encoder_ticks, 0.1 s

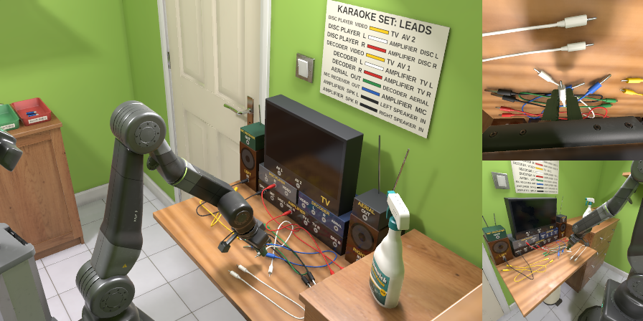R joints 14 26 107 9 21 -15, 498 -162 866, 45 -5 -89, 12 99 0, 11. Torso joints 365. Base. Camera -393 -850 1822, 66 57 -49, 65 -76 -1
2206,2339,3269,2148,2284,1880,11,365,0,0,2048

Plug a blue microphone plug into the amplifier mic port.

2148,2334,3324,1935,2235,2218,0,365,0,0,2048
